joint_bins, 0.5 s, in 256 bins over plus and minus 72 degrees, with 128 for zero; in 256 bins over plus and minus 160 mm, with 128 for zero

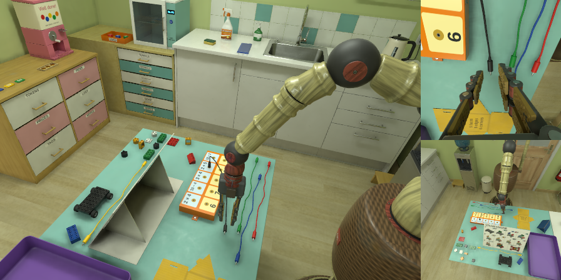R joints -3 33 34 85 19 32 -116, 599 79 70, -4 17 -98, -98 -22 0, 30. Torso joints 258. Base. Camera 486 689 887, 25 -76 -60, -93 -36 6

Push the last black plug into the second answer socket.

129 136 130 123 131 124 124 47 128 128 128 128
